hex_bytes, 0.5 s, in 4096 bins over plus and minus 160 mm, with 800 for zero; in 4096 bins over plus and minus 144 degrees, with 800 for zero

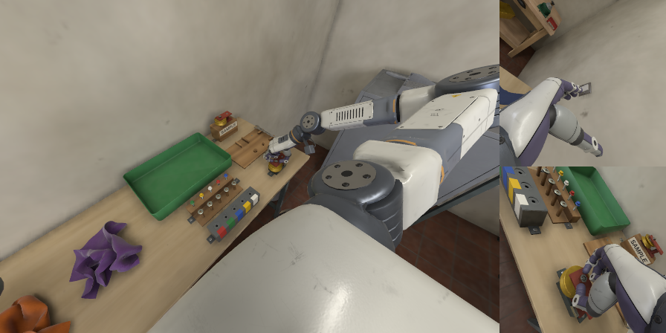R 112 538 465, 0 100 0, -99 0 11, 10, tips 17 29 106, 18 65 108, 6 43 74, -10 40 66, -22 39 60. L -633 2 -145, -85 -9 52, 53 -29 80, 96, tips 15 12 123, 21 -106 124, 4 -106 125, -13 -107 122, -28 -104 102. Base. Head -47 51. Camera 594, 0 77 63, 100 0 0

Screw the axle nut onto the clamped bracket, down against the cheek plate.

8168238058027FE4B4E5B800800800800800800800800800800800800800800800800800800800800800000800800800800800800800800800800800800800800800800800800800800
